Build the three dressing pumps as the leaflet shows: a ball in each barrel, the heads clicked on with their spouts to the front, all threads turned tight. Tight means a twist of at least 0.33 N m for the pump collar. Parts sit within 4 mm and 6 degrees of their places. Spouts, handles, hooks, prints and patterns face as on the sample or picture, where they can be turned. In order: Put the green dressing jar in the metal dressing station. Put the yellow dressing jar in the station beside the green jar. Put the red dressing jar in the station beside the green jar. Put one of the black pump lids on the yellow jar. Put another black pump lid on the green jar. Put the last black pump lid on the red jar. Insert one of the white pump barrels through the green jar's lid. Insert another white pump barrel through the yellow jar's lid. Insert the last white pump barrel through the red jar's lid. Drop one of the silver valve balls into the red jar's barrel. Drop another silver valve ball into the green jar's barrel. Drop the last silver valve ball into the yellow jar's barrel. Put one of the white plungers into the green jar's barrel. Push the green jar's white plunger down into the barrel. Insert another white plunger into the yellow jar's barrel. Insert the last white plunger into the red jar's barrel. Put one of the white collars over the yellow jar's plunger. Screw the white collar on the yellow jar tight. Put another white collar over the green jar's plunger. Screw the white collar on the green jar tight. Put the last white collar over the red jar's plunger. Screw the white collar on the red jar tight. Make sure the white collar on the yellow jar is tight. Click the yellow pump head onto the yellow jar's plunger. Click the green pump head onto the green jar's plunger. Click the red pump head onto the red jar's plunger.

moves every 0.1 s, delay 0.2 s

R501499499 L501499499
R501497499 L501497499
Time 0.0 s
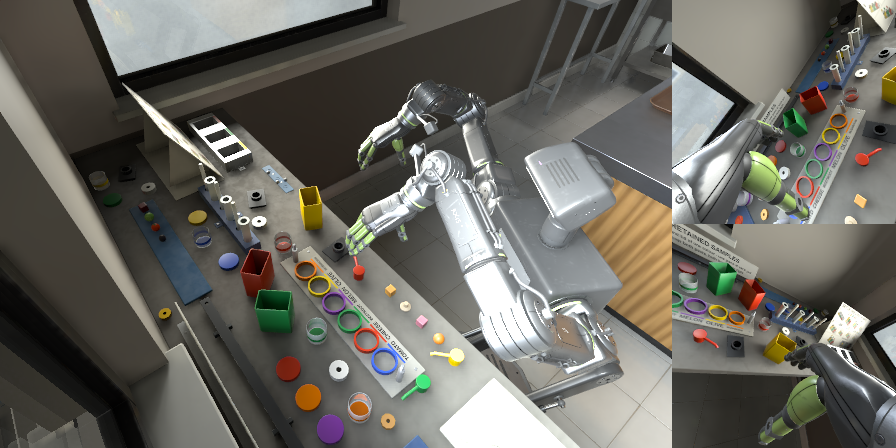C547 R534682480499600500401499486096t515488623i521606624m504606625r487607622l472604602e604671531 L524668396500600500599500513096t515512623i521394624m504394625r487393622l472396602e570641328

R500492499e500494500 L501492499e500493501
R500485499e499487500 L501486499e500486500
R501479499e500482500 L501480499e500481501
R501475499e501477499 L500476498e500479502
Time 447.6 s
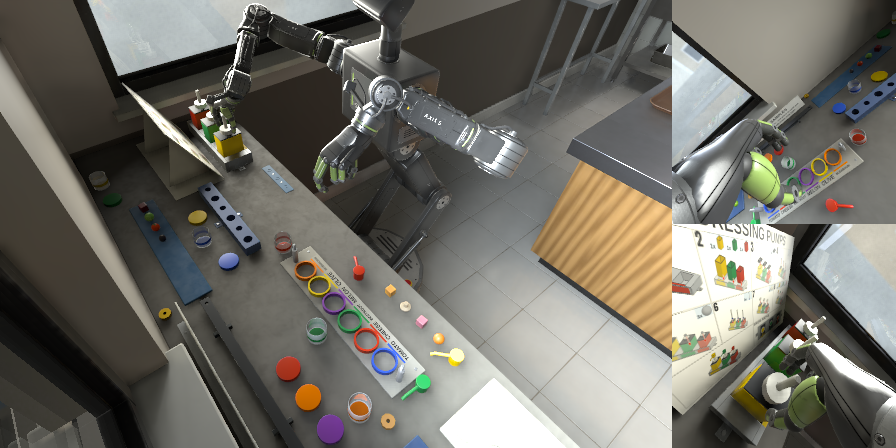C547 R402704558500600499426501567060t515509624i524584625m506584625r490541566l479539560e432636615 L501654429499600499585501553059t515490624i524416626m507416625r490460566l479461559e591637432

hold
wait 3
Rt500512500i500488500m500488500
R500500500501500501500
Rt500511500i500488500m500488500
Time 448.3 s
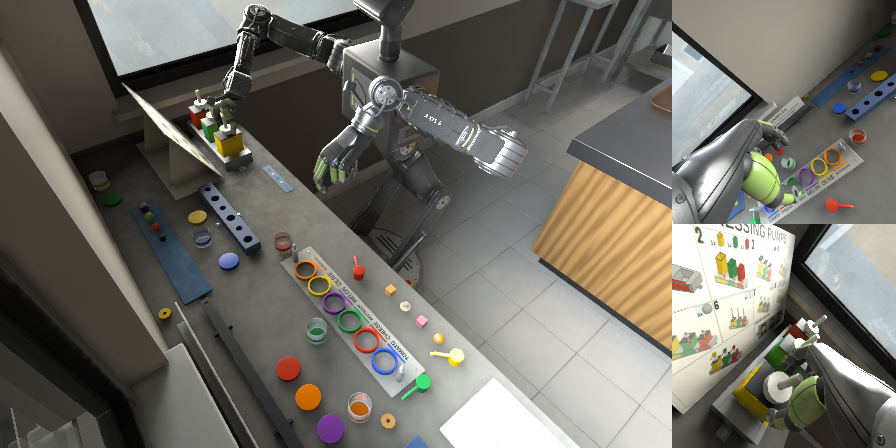C547 R402705558500600499426501567059t515510624i524584625m506584625r490541566l479539560e432637615 L501654429499600499585501553059t515490624i524416626m507416625r490460566l479461559e591637432

R500500501500500500500t500499500i500499500m500499500
Rt501515497i499492498m500493497r500500499l500501499
Rt503533490i498485496m499486494r500500497l501500497
Rt505544483i497478494m499479492l501500497
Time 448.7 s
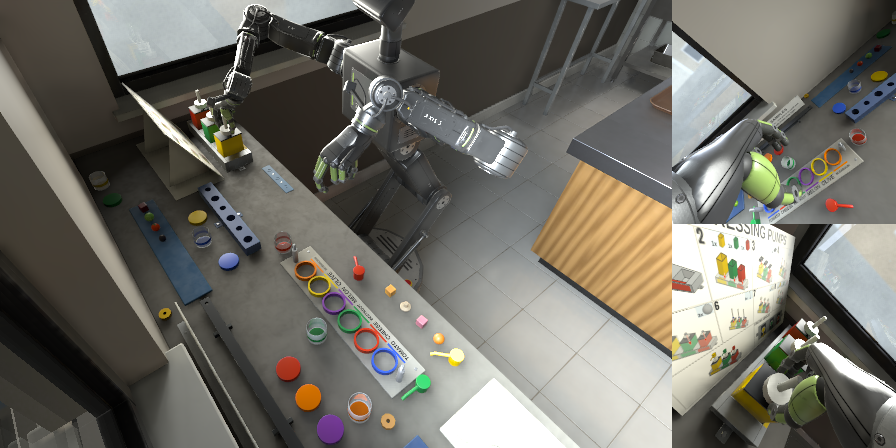C547 R402705558500600500426500567043t515517625i524575626m506574626r490541566l478539560e432637614 L501654429499600499585501553059t515490624i524416626m507416625r490460566l479461559e591637432

R501499501500502500500r500500497l501501497
R501499501500514500500t505543483i497476493m500477492r500500497l501501497
R501500501500524501500t504541484m500478492
R501500500500517501500t505539485i497477493m500479492r500500497l500500498
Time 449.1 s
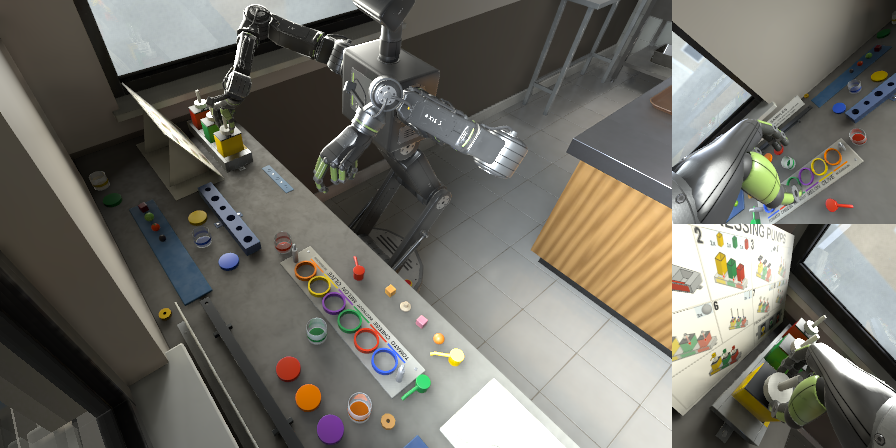C547 R402705558500600499428501570038t515521624i524574625m506573625r490541562l479540556e432637614 L501654429499600499585501553059t515490624i524416626m507416625r490460566l479461559e591637432

R502500501500506500500t508535488i497481495m499480493l500500498
Rt510531491i497484496m499483495r500501497l500500498
Rt511527492i497486496m499484495l500501498
Rt511525494i497487497m500485496r499501498
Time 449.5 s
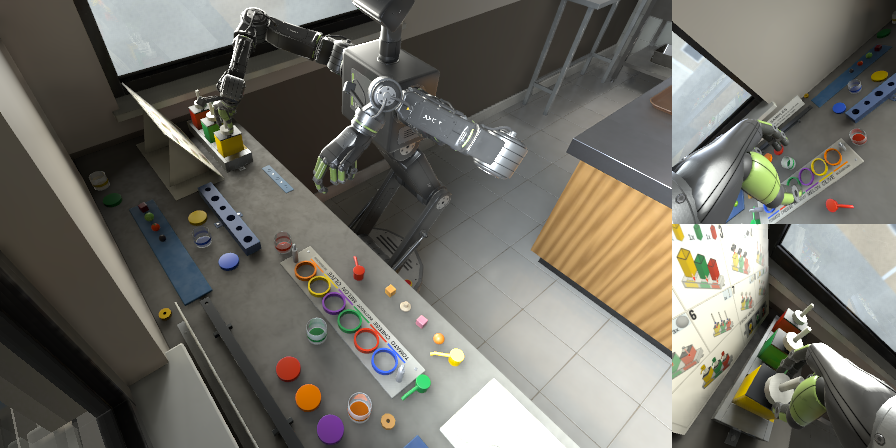C547 R402705558500600499444501583037t510521624i525572625m506574625r491541559l479540553e431637610 L500654429499600499585501553059t515490624i524416626m507416625r490460566l479461559e591637432

R501501501501501500500t511524494i497488497m500486496r499501498
Ri497487497l500501499
Rt511526493r500501499
Rt511529492i497485496m499484495
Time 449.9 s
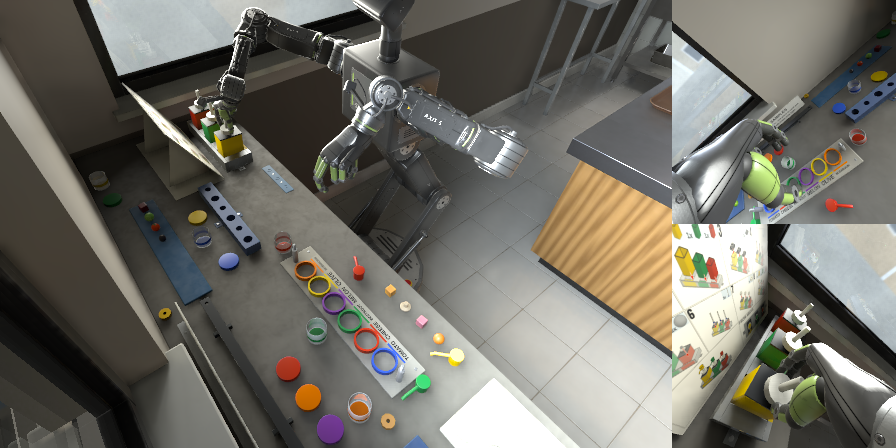C547 R402705558500600500444500583039t511520624i525573625m507574625r490542557l479541551e431637609 L501654429499600499585501553059t515490624i524416626m507416625r490460566l479461559e591637432

Rt511532490i497483496m499483494
Rt511534489i497482495m499482494
Rt512534489
Rm498482494
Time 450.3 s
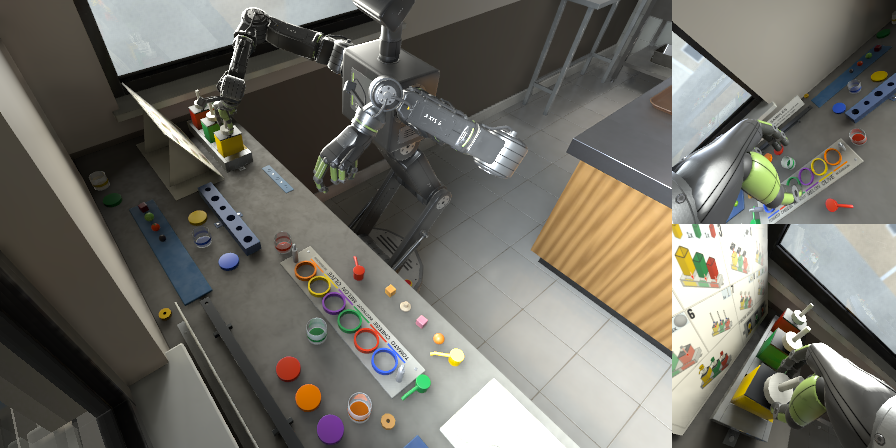C547 R402705558500600500444500583038t512520624i524573625m507573625r490542556l478542551e430637609 L501654429499600499585501553059t515490624i524416626m507416625r490460566l479461559e591637432

hold
R501500501500506500500
R501500501500513500500t513533489
R502500501500513501500
R502500501
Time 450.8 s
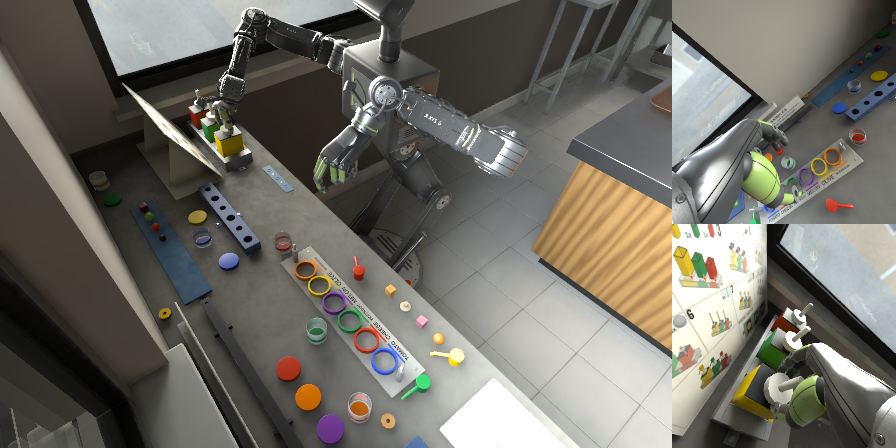C547 R402705558500600500446500584038t512520624i524573625m506573625r490542556l478542551e430638609 L501654429499600499585501553059t515490624i524416626m507416625r490460566l479461559e591637432

R502500501500503500500t514532490i497483496m499483495
Re500498496
hold
Rt515530491
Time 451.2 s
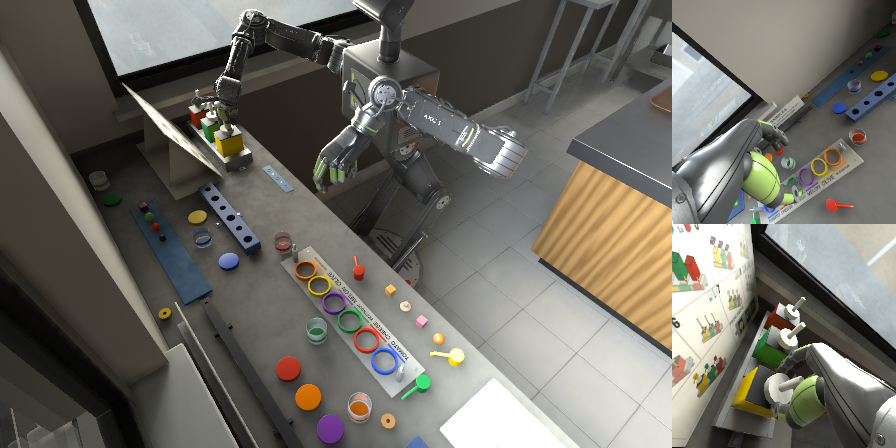C547 R402705558500600500455500589038t511520624i524573625m506574625r490542556l478542551e430638607 L500654429499600499585501553059t515490624i524416626m507416625r490460566l479461559e591637432

hold
Rt516529491i497483496m499483495
Rm499484495
hold
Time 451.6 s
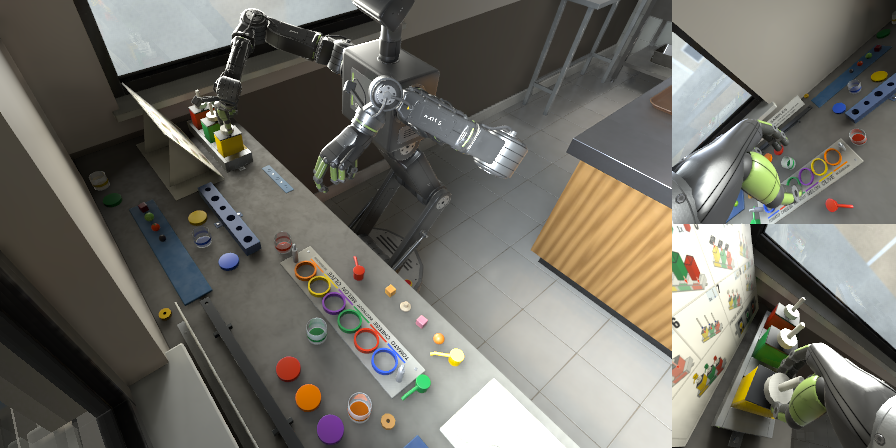C547 R402705558500600500455500589038t512520624i524573625m506574625r490542556l478542551e430637607 L501654429499600499585501553059t515490624i524416626m507416625r490460566l479461559e591637432

hold
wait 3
R500500500500495500500t517529491
R498500500500489500500t513522494i497487497m499488496
R498499500500492500500t504508499i499496499m500496499
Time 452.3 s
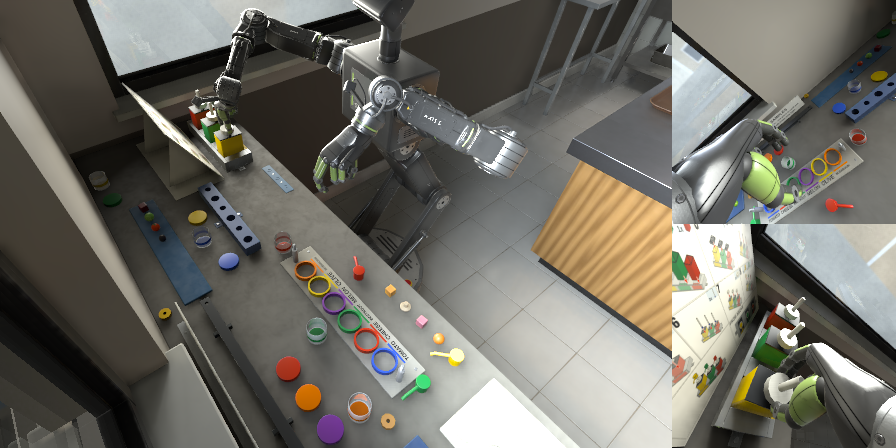C547 R402705558500600500455500589038t512520624i524573625m507574625r490542556l478542551e430637607 L501654429499600499585501553059t515490624i524416626m507416625r490460566l479461559e591637432

Rt497499500i501501500m500502500
Rt497498500i501503500m500504500
Rt499496500i500504500m500505500
Rt501489500i500511500m500511500r500500503l500498504
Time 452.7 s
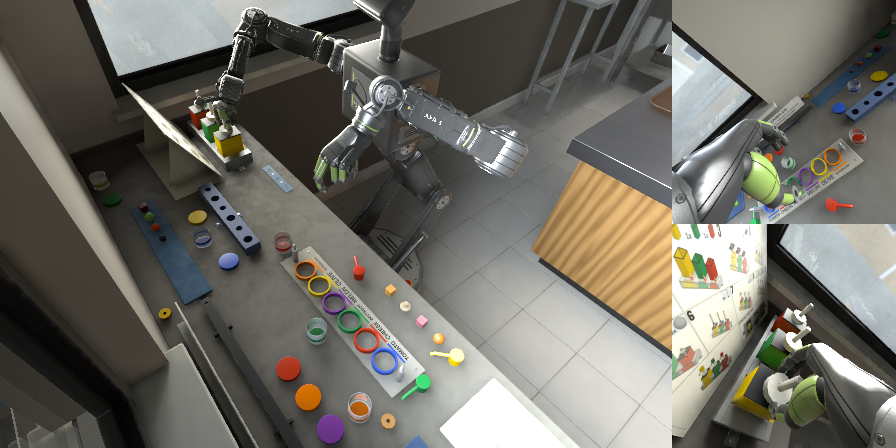C547 R402705558500600500445500583041t514518624i524575625m507574625r490542556l478542551e430637608 L501654429499600499585501553059t515490624i524416626m507416625r490460566l479461559e591637432

Rt502491500i499508500m500509500r500499504l500499503
R501498502t502495500i500504500m500504500r500498507l501498506
Rt502500500r500499504
Rt501501500i500499500r500500503l500500503
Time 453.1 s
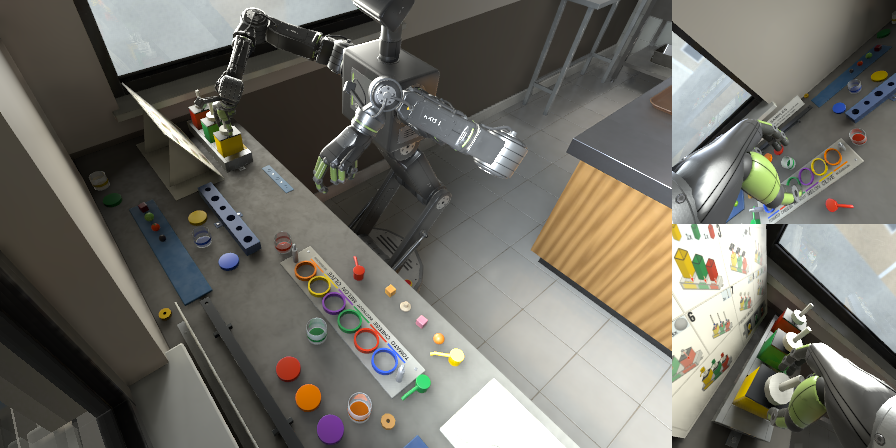C547 R402705557500600500445500584060t513510624i524584626m506585625r490542559l478540554e430637608 L501654429499600499585501553059t515490624i524416626m507416625r490460566l479461559e591637432

Rm500499500r500500502l500500502
R500498501r500500502l500500502
R501489501r500500502
R501478501r500500502
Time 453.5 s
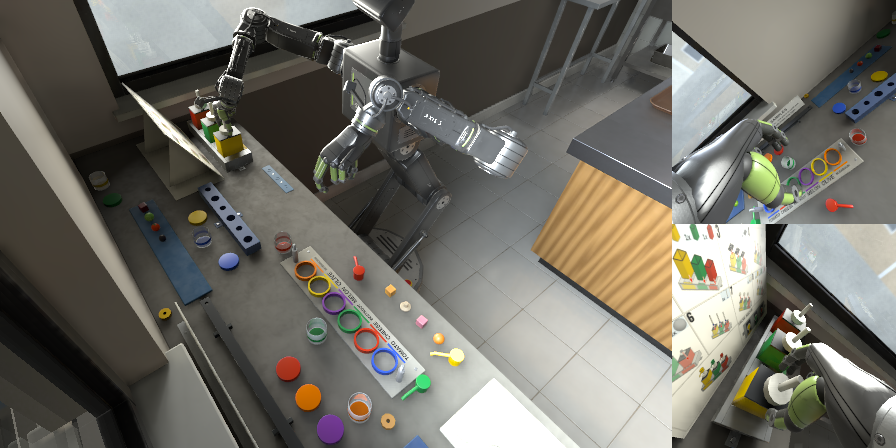C547 R402705558500600500445500584060t515509624i524584626m506584625r490541564l478539558e430637608 L501654429499600499585501553059t515490624i524416626m507416625r490460566l479461559e591637432

R501465500r500499501
R503456498500499500500t500502500m500499500e509475500
R511461487500491500500t500501500i500499500e510472494
R521473473500481500500t500501500e510473487
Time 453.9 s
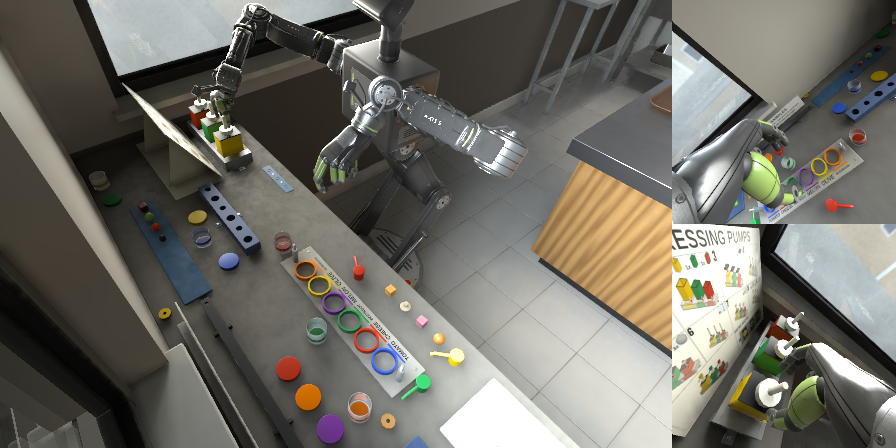C547 R402693557500600500445500584059t515510624i524584626m506584625r490540566l478539559e432634609 L501654429499600499585501553059t515490624i524416626m507416625r490460566l479461559e591637432

R528488464500476500500i500499500m500499500e507480481
R530499460500473499500t500501500e503489478
R531506459500472499500t500506500i500498500m500497500r500500499e501495477
R531508460500473499500t500501500i500500499m500499500r500500501e501497476
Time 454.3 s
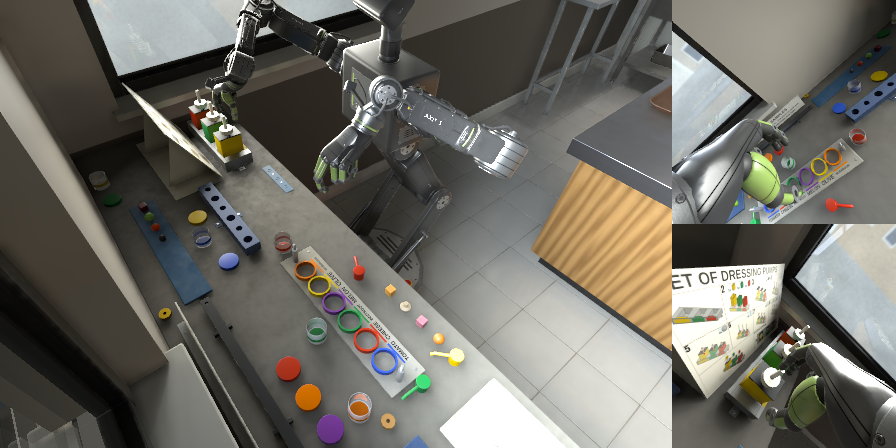C547 R411684545500600500424500564057t515511624i524583626m506583626r490540566l478539559e436623604 L501654429499600499585501553059t515490624i524416626m507416625r490460566l479461559e591637432

R530508461500473499500t500505500i500497500m500497500r500500499
R529508463499474499500t500499500i500499500m500499500r500500501
R523507471499480500500
R516504481499486500500m500501500
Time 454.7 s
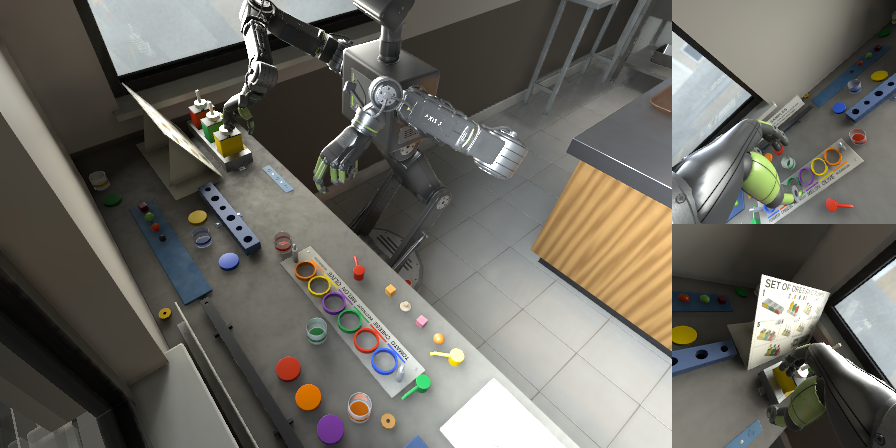C547 R424688526501600501404500528051t515514624i524581625m506581626r490540566l478539559e436621594 L501654429499600499585501553059t515490624i524416626m507416625r490460566l479461559e591637432

R508502491499493500500
hold
hold
R500499502500500499500
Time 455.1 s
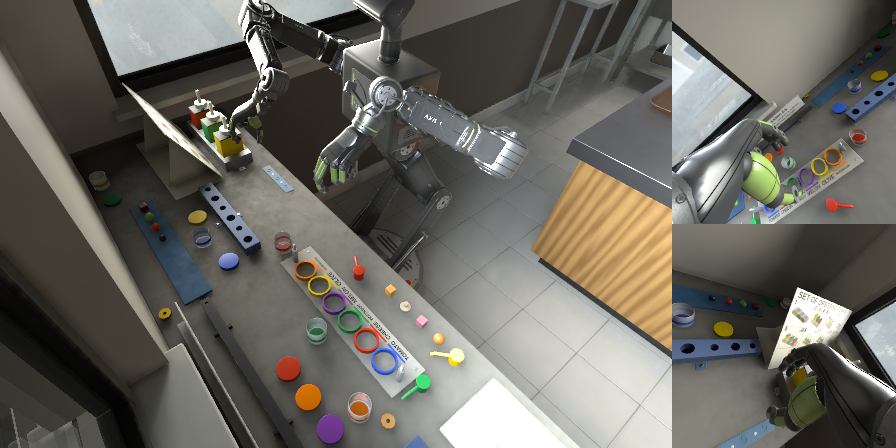C547 R430690518500600500401500510053t515513624i524581625m506581626r490540566l478539559e436622588 L501654429499600499585501553059t515490624i524416626m507416625r490460566l479461559e591637432

hold
hold
hold
hold
R499499502
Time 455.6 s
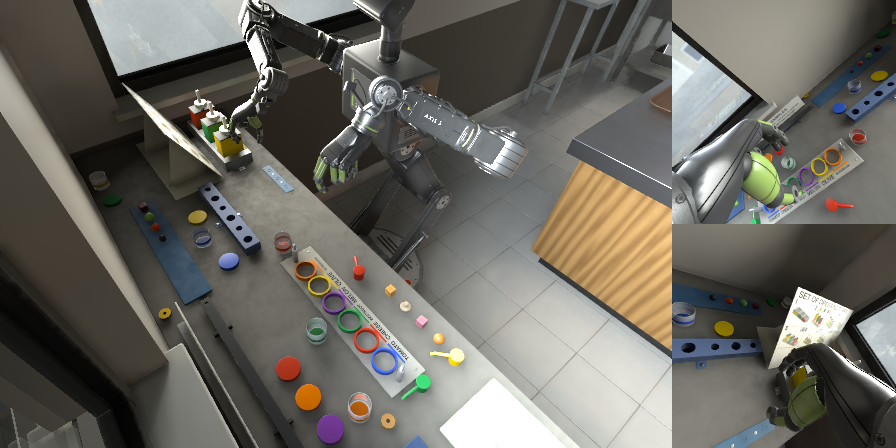C547 R430690518501600500401501510053t515513624i524581625m506581626r490540566l478539559e436622588 L501654429499600499585501553059t515490624i524416626m507416625r490460566l479461559e591637432

R499499503
hold
hold
R500499501
hold
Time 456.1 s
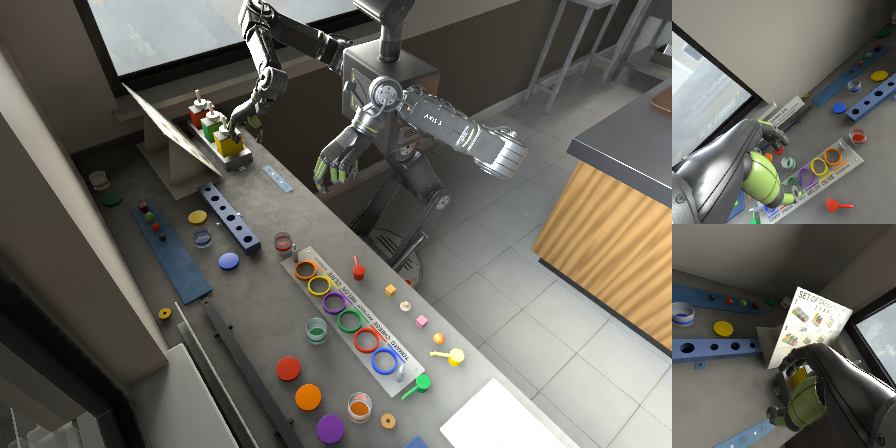C547 R430690519501600500401501510053t515513624i524581625m506581626r490540566l478539559e436622588 L501654429499600499585501553059t515490624i524416626m507416625r490460566l479461559e591637432

B500501501
B501506503
B501513506
B501519510
B502525513
B503532516
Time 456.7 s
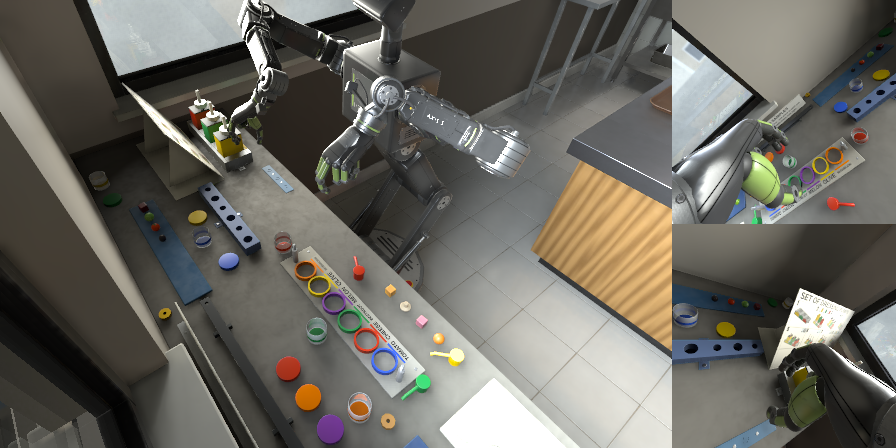C547 R431690516501600500400501509053t515513624i524581625m506581626r490540566l478539559e437622585 L502653427499600499584501554059t515490624i524416626m507416625r490460566l479461559e593637430

B503538519
B503542522
B503546524
B503550526
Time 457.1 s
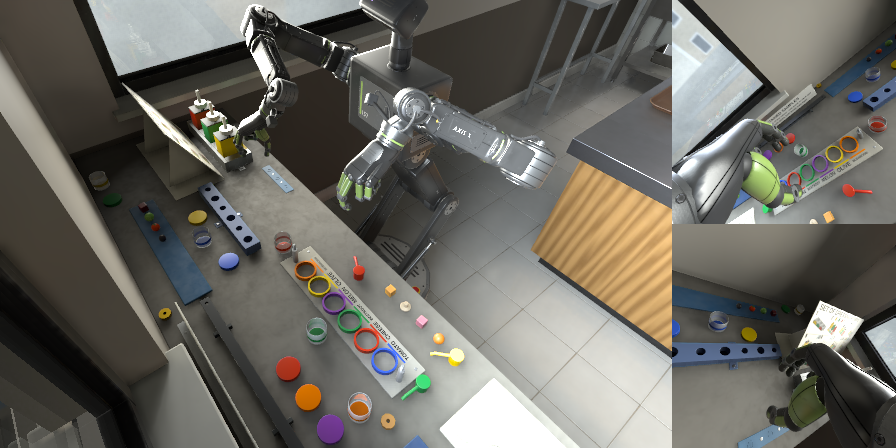C547 R439690499501600500400501505053t515513624i524581625m506581626r490540566l478539559e442622568 L515654413499600499581501558059t515490624i524416626m507416625r490460566l479461559e606637421

B504554527
B504556529
B504558530
B504560531
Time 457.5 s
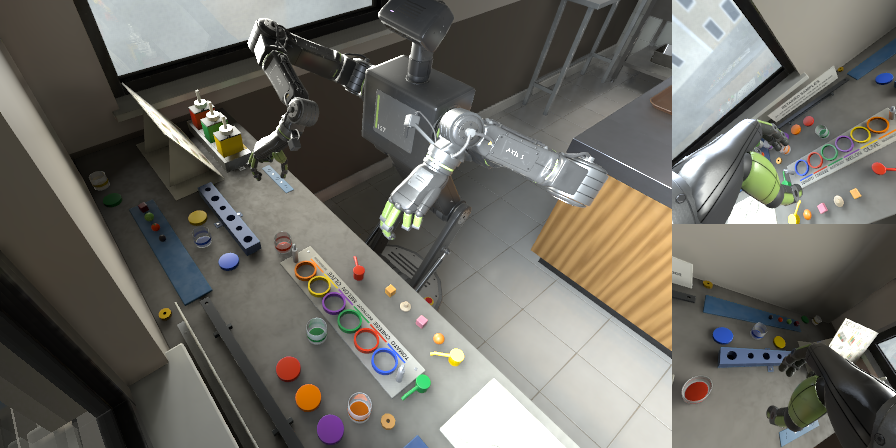C547 R455690472501600500400501497053t515513624i524581625m506581626r490540566l478539559e452622541 L538654392499600499577501564059t515490624i524416626m507416625r490460566l479461559e627637407

B504560531
B504560531
B504559530
B504558530
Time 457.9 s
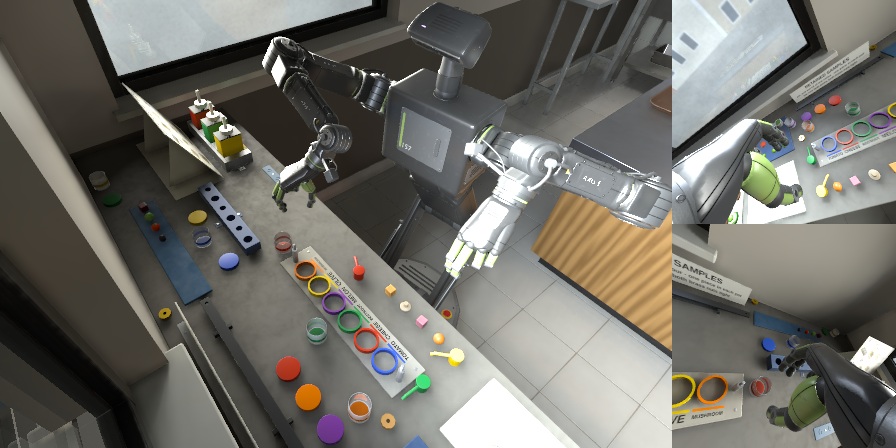C547 R477690440501600501401501487053t515513624i524581625m506581626r490540566l478539559e467622510 L567654369500600499570501571059t515490624i524416626m507416625r490460566l479461559e654637393

B503555529
B503552527
B503548525
B503544523
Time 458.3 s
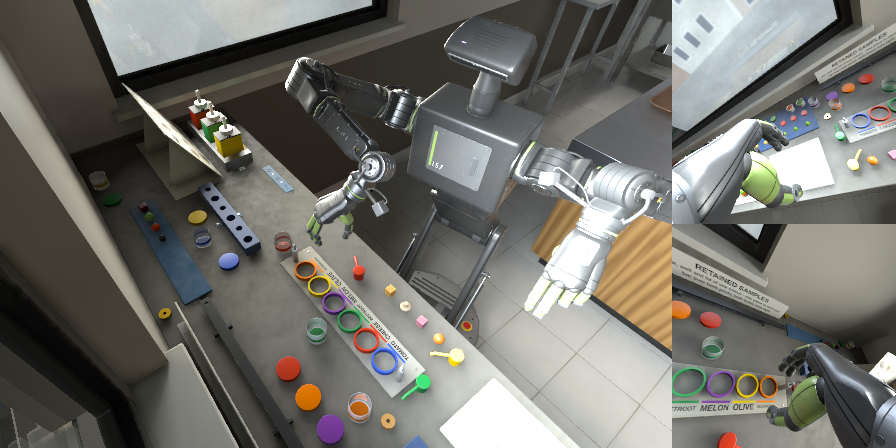C547 R501690412501600501402501478053t515513624i524581625m506581626r490540566l478539559e485622481 L597654350499600499563501577059t515490624i524416626m507416625r490460566l479461559e681637382

B503540520
B503535517
B503529515
B502522512
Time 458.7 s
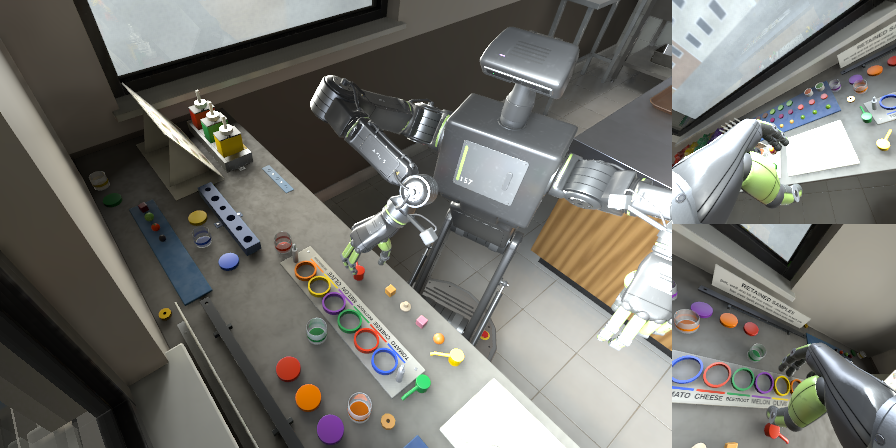C547 R521690393501600501404501471053t515513624i524581625m506581626r490540566l478539559e500622460 L621654337500600499558501582059t515490624i524416626m507416625r490460566l479461559e703637375

B501516508
B501510505
hold
hold
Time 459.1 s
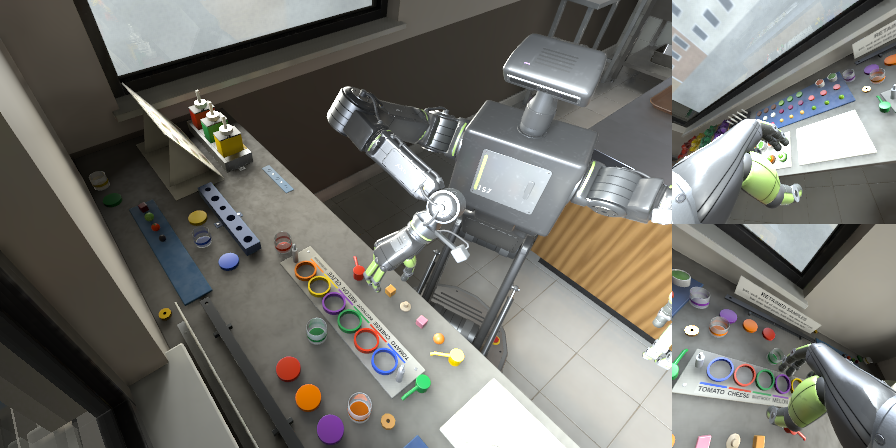C547 R532690383501600501405501468053t515513624i524581625m506581626r490540566l478539559e508622449 L634654330500600499555501584059t515490624i524416626m507416625r490460566l479461559e714637371

R500500501
R507504498500496500500
R515509493500491500500t500501500i500499500m500499500
R524515489500486500500
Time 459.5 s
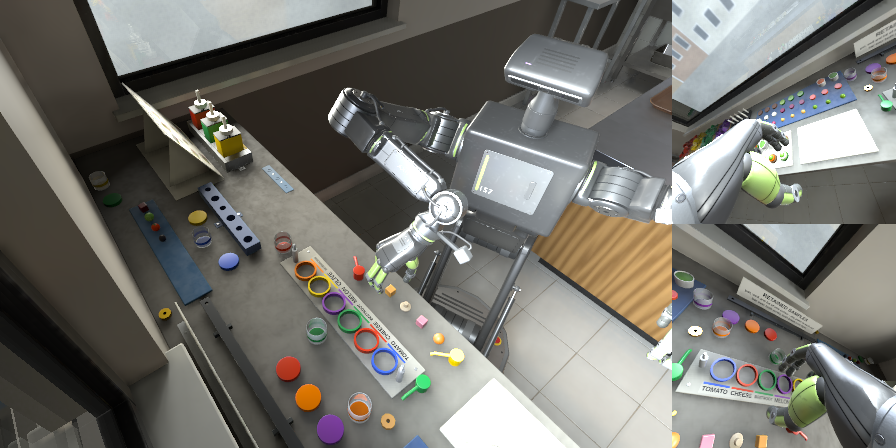C547 R533690382501600501405501468053t515513624i524581625m506581626r490540566l478539559e509622448 L635654331500600499554501584059t515490624i524416626m507416625r490460566l479461559e715637371

R530521486500481500500t500502500
R533524484500479499500t500501500
R535525483500478499500t500501500i500499500m500499500e512512477
R535525483500478499500e514512477
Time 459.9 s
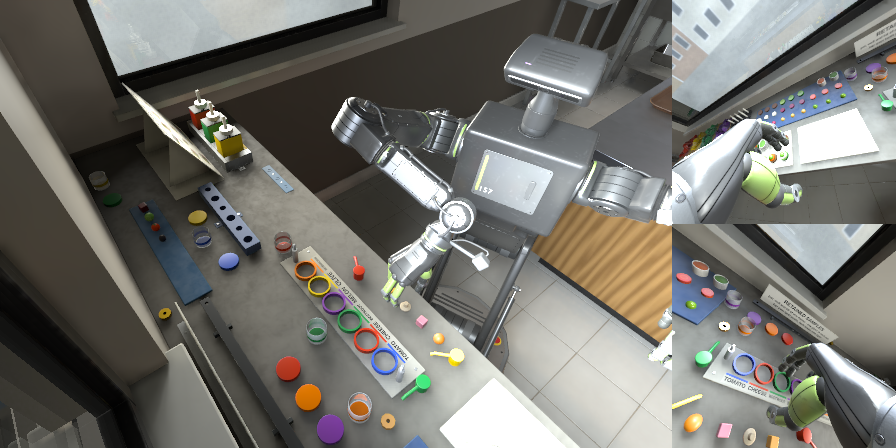C547 R542696377501600501414501449051t515514624i524580625m506580626r490540566l478539559e512626441 L635654330500600499554501584059t515490624i524416626m507416625r490460566l479461559e716637371

R535525484499478500500e513515478
R535524483499478499500t500505500i500497500m500497499r500500499e513517479
R535524483500478499500t500501500i500499500m500499500e513518480
R532526485500480499500t500505500i500497500m500497500e513520481
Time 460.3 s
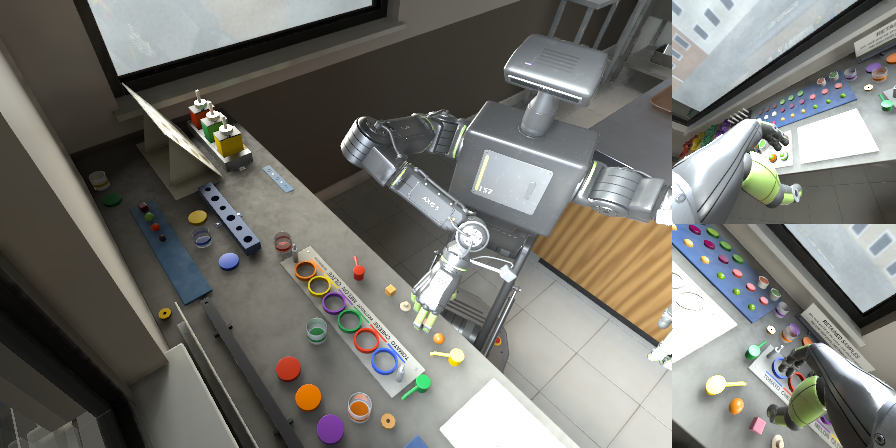C547 R558708369500600502435502424050t515514624i524579625m506579626r490540566l478539559e517631431 L635654330500600499554501584059t515490624i524416626m507416625r490460566l479461559e716637371

R527527487499483499500t500499500i500501500m500501500e513519483
R517524492499489500500i500501500e508518488
R507519498499494500500i500501500m500501500e504515493
R502510501
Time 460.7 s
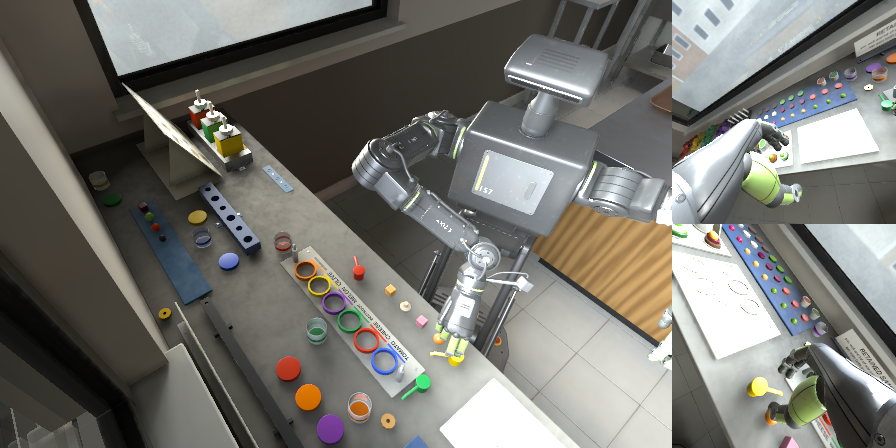C547 R572720361501600502461502408044t515518624i524577625m506577625r490540566l478539559e523639423 L635654330500600499554501584059t515490624i524416626m507416625r490460566l479461559e716637371

R500502501t500499500
hold
hold
hold
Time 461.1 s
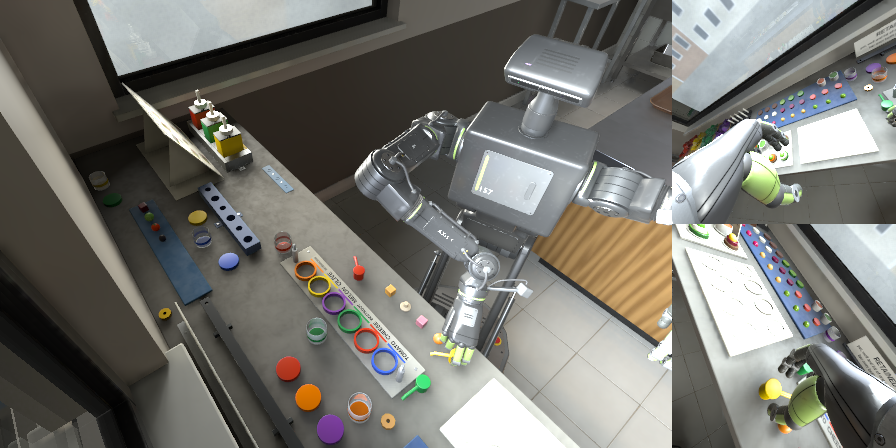C547 R574725360501600501466502406047t515516624i524578625m506578625r490540566l478539559e524643421 L635654330500600499554501584059t515490624i524416626m507416625r490460566l479461559e715637371

hold
hold
R500499501
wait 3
R501505501499500500500
R501512501498500500500e499517497
R500516501e496526498
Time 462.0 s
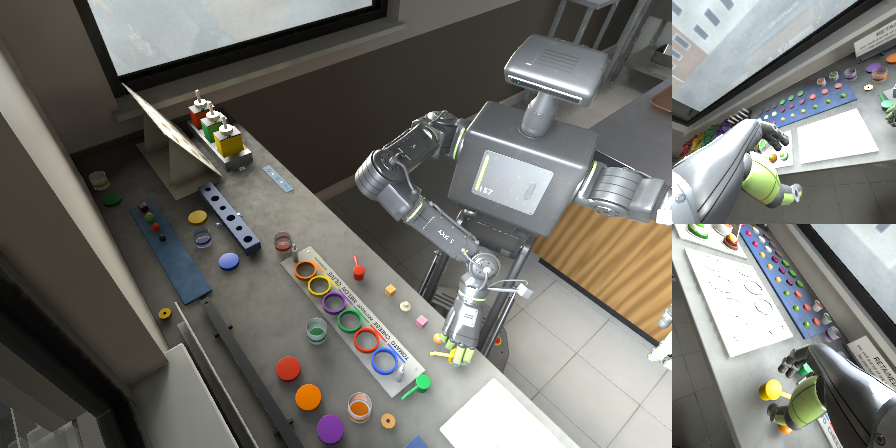C547 R575725360501600501466501406047t515516624i524578625m506578625r490540566l478539559e524643421 L635654330500600499554501584059t515490624i524416626m507416625r490460566l479461559e716637371

R499515500t500505500i500495500m500495500
R500511501
R501506502t500505500i500495500m500495500
Rt500504500i500495500m500495500
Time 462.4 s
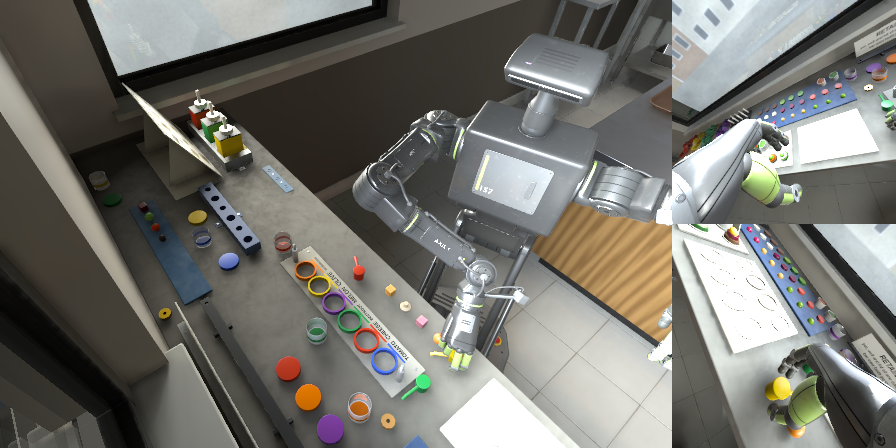C547 R575732359501600500466500406043t515518624i524575625m506576625r490540566l478539559e523651420 L635654330500600499554501584059t515490624i524416626m507416625r490460566l479461559e716637371

Rt500504500i500495500m500495500
Rt500504500i500495500m500495500
Rt500504500i500495500m500495500
Rt500504500i500495500m500495500
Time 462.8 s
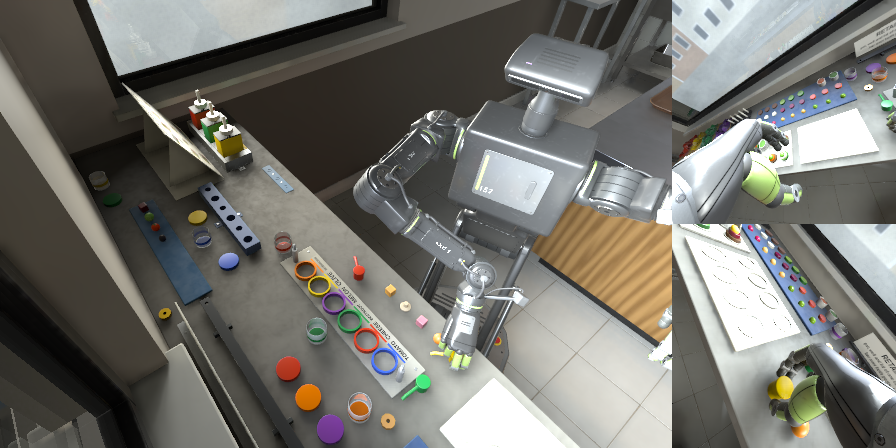C547 R575733360501600500466500406031t515523624i524569625m506569625r490540566l479539559e523653420 L635654330500600499554501584059t515490624i524416626m507416625r490460566l479461559e716637371

Rt500501500i500495500m500498500
Rt500499500i500495500m500500499
Rt500501500i500499500m500499500
Rt501518495i499494497m500492497r500500499l500500499
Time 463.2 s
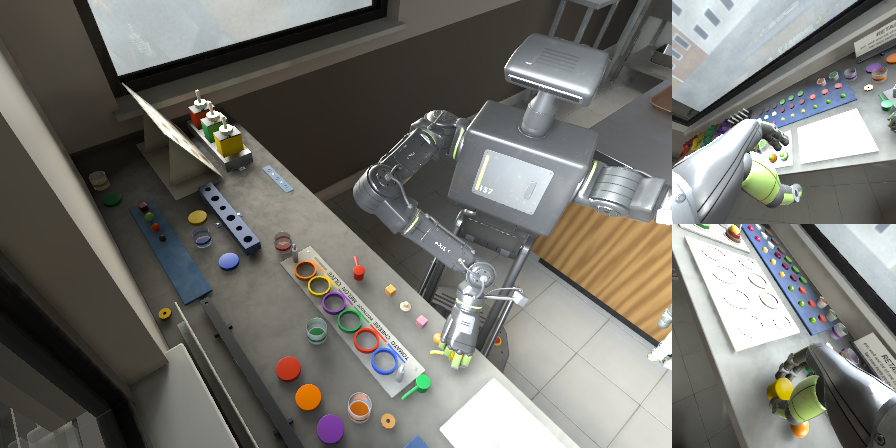C547 R575733360501600500466500406026t515524625i524564626m506566626r490540566l478539559e523653420 L635654330500600499554501584059t515490624i524416626m507416625r490460566l479461559e716637371

Rt503531490i498488496m499486495r500500497l501500497
Rt503527491i498488496
Rt503528490i498486495m499484493r500500497l501501497
R499497501r500500497
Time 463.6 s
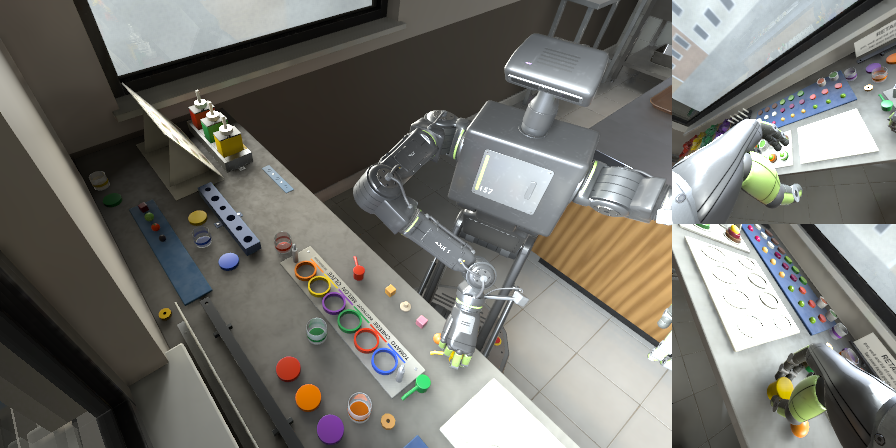C547 R575733360501600500466500406021t515528624i524562625m506566625r490540564l479539557e523653420 L635654330500600499554501584059t515490624i524416626m507416625r490460566l479461559e716637371

R499489501l500500498
R499478502r500500497l500500498
R494466505500502500500
R486460509500504500500r500501497l500501498e489473514
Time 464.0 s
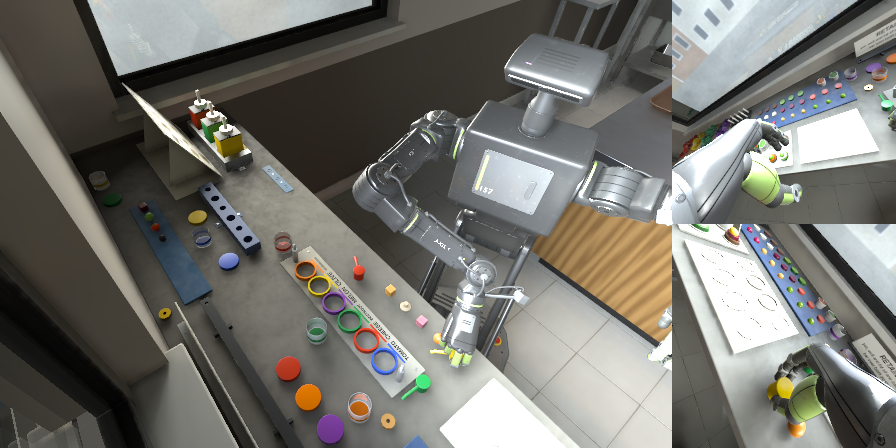C547 R575730360501600500466500406021t515528624i525562625m506565625r490540561l479540555e523652420 L635654330500600499554501584059t515490624i524416626m507416625r490460566l479461559e716637371

R473468518500509500500e483476520
R461480525500513500500t503530489i497486495m500484493l500501498e478484525
R455486527500514500500r499501499e475490529
R455489528500515500500t503533486i496484494m500482492l500501499e475492531
